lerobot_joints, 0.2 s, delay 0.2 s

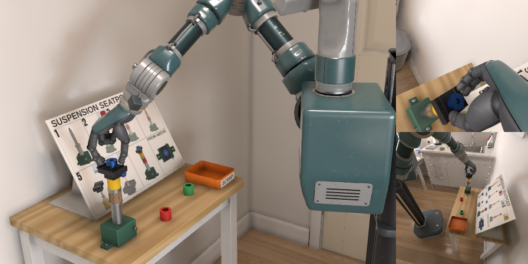R joints 142 24 -145 112 86 -36 76, 556 -70 980, 0 -1 -100, 99 13 0, 35, tips 15 23 124, 22 74 126, 6 71 126, -10 41 66, -22 39 60. Torso joints 611. Base. Camera 134 980 1469, 18 -92 -36, -98 -18 -3
{"j1.pos": 141.9, "j2.pos": 24.1, "j3.pos": -145.3, "j4.pos": 112.0, "j5.pos": 85.8, "j6.pos": -35.6, "j7.pos": 76.2, "grip.pos": 36, "thumb_x.pos": 15.1, "thumb_y.pos": 22.7, "thumb_z.pos": 124.2, "index_x.pos": 21.5, "index_y.pos": 73.9, "index_z.pos": 125.7, "middle_x.pos": 6.4, "middle_y.pos": 70.8, "middle_z.pos": 125.6, "ring_x.pos": -10.0, "ring_y.pos": 40.6, "ring_z.pos": 66.2, "little_x.pos": -21.6, "little_y.pos": 39.4, "little_z.pos": 59.6, "t1.pos": 610.6, "forward.pos": 0.0, "left.pos": 0.0, "turn_left.pos": 0.0}

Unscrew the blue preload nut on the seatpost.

{"j1.pos": 128.8, "j2.pos": 19.0, "j3.pos": -127.4, "j4.pos": 103.6, "j5.pos": 87.4, "j6.pos": -78.6, "j7.pos": 117.8, "grip.pos": 35, "thumb_x.pos": 15.1, "thumb_y.pos": 22.7, "thumb_z.pos": 124.2, "index_x.pos": 23.2, "index_y.pos": 72.3, "index_z.pos": 125.3, "middle_x.pos": 6.4, "middle_y.pos": 71.4, "middle_z.pos": 126.0, "ring_x.pos": -10.0, "ring_y.pos": 40.6, "ring_z.pos": 66.2, "little_x.pos": -21.8, "little_y.pos": 39.6, "little_z.pos": 59.0, "t1.pos": 611.6, "forward.pos": -1.0, "left.pos": 0.5, "turn_left.pos": 0.1}
